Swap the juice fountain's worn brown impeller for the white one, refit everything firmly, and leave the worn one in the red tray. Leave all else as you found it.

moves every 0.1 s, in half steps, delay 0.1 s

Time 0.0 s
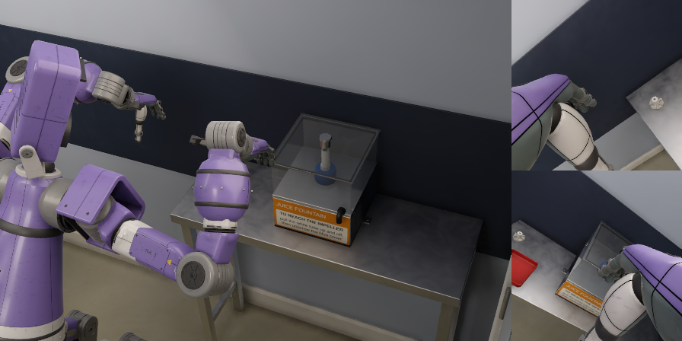C541 R472765545500600500547500588096t515488623i521606624m504606625r487607622e448768471 L398783624500600500453500412096t515512623i521394624m504394625r487393622e319744636

hold
R500494500 L500494500e505514504
R498480499e511500516 L500478500e512526507
R498462499e517494528 L500460500e521530506
R500448500501500498500e519480532 L500450500e524522501
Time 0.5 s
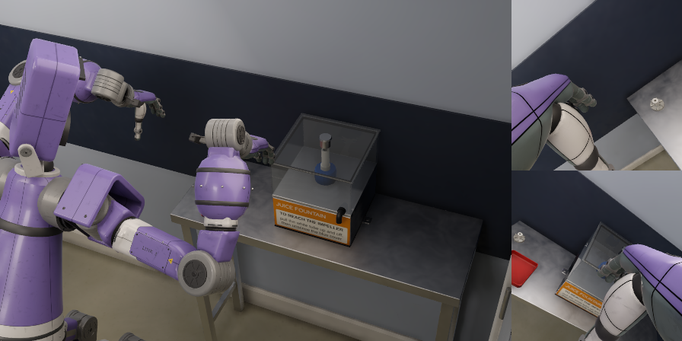C541 R472760545500600500547500588096t515488623i521606624m504606625r487607622e450767474 L398779624500600500453500412096t515512623i521394624m504394625r487393622e321748637

R500460500e511476518 L500460500e518512499
R500476500500500500500e504484511 L500478497e511506496
R500484500e504488505 L500484500503500500500e506502495
R500476500e502482507 L500476500e508502496
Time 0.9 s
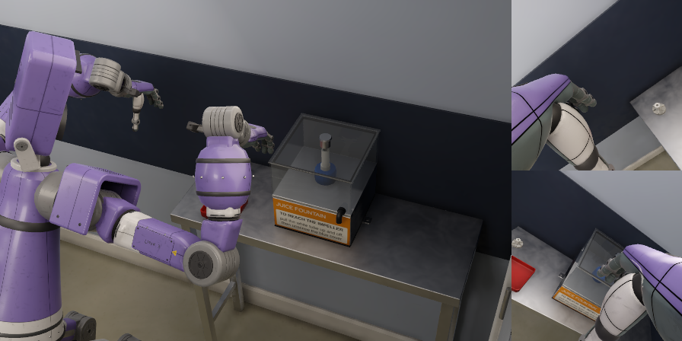C541 R472754545500600501547499588096t515488623i521606624m504606625r487607622e452763477 L398772624500600501453501412096t515512623i521394624m504394625r487393622e324750636

R500468500e506474509 L500468500500500500500e513506492
R502470501e504474508 L500472500e514508491
R502484501499500502500e504486508 L502488501499500502500e508506493
Re502498507 Le502504497
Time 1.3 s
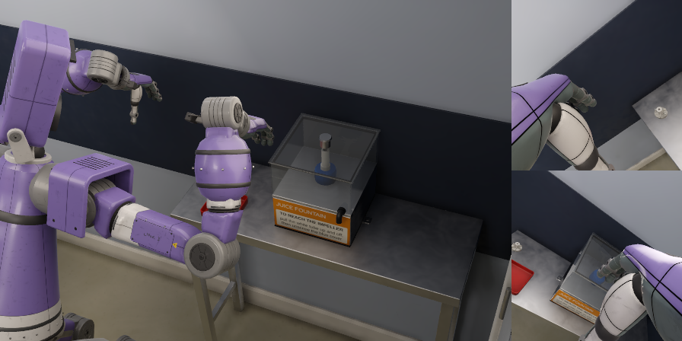C541 R472748545500600501547499588096t515488623i521606624m504606625r487607622e453759478 L398767624500600500453501412096t515512623i521394624m504394625r487393622e326751635

hold
R499500502
hold
hold
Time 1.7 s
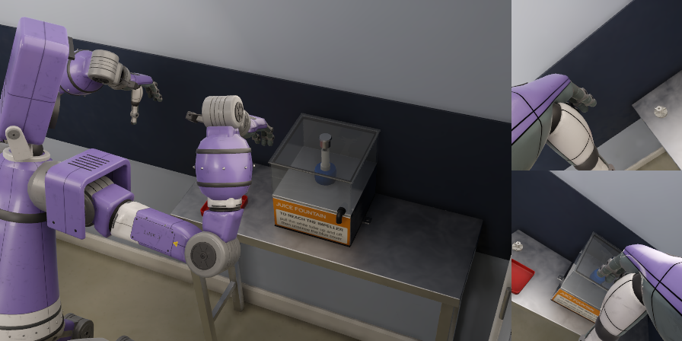C541 R472749545500600500547500588096t515488623i521606624m504606625r487607622e453759479 L399768624500600500453500412096t515512623i521394624m504394625r487393622e327751635

hold
R500500503
R499502504500498500500
R498504509502498501500
R498506513502496501500e502506504
R498508516502496501500e504508508
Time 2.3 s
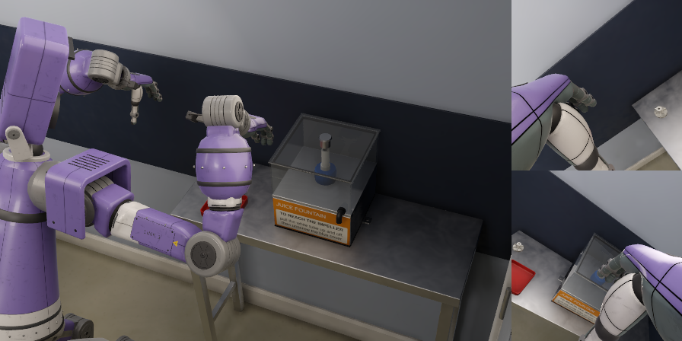C541 R472749546499600500546500589096t515488623i521606624m504606625r487607622e453759479 L399767624500600500453500412096t515512623i521394624m504394625r487393622e327751635

R495508519503496502500e504506511
R493508522503494502500e504506511
R492508527503494502500e506506515
R491512531503492502500e506508515
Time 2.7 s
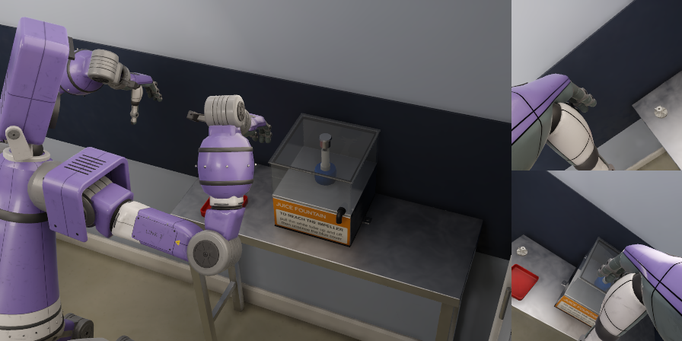C541 R471751550498600502543499590096t515488623i521606624m504606625r487607622e454760481 L399767624500600500453500412096t515512623i521394624m504394625r487393622e327751635

R489512534505492504500e507506518
R486512535505492504500e507506518
R485510539505490504500e506506515
R483512542505488504500e507504518
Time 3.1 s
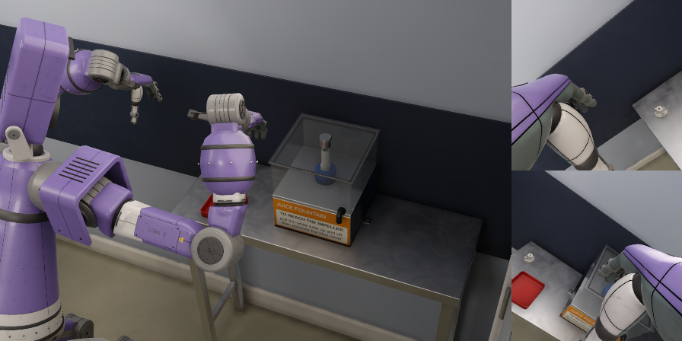C541 R468753557496600504538498592096t515488623i521606624m504606625r487607622e455761484 L399767624500600500453500412096t515512623i521394624m504394625r487393622e327751635

R480510543505488504500e509504524
R478512546505488504500e509504524
R475508546503488502500e509500524
R472508547503488502500e509498527
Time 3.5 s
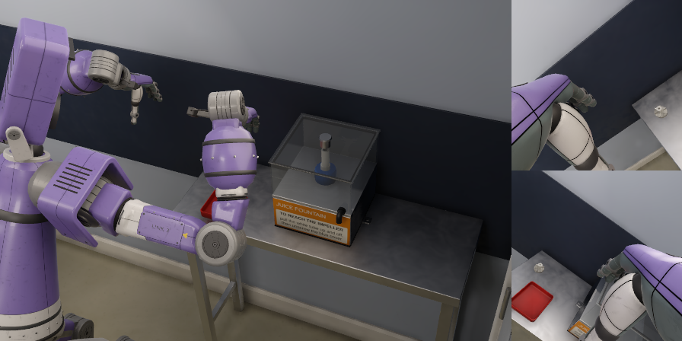C541 R464756566493600506530496595096t515488623i521606624m504606625r487607622e457762489 L399768624500600500453500412096t515512623i521394624m504394625r487393622e327752635

R471508548503488502500e510498530
R470508550503486502500e509496527
R466506547503486500500e508490529
R466506545503486500500e508490526
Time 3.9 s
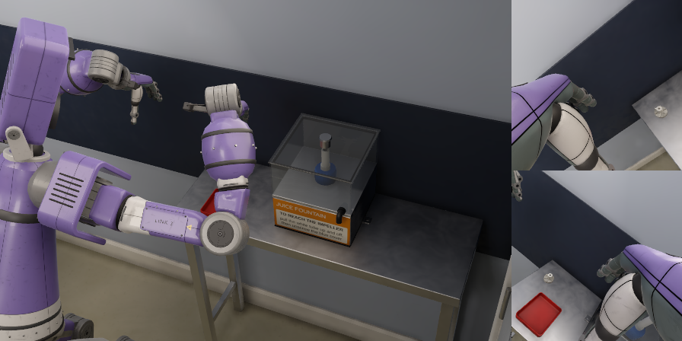C541 R457757577491599507520495598096t515488623i521606624m504606625r487607622e459760496 L399767624500600500453500412096t515512623i521394624m504394625r487393622e327751635

R467504543503488500500e507486523
R467506540501488498500e507484520
R467506537501488498500e505480519
R466506535500490497500e505476516
